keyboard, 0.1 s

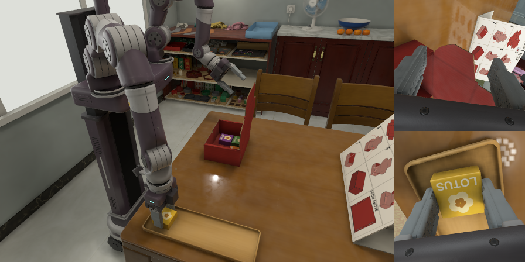R -113 614 510, -1 100 1, 43 -1 90, 55. L 167 431 1074, 70 57 -44, 53 -82 -22, 80. Base. Camera 1432, -1 53 85, 100 3 0

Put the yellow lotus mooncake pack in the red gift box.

R> r3 x3
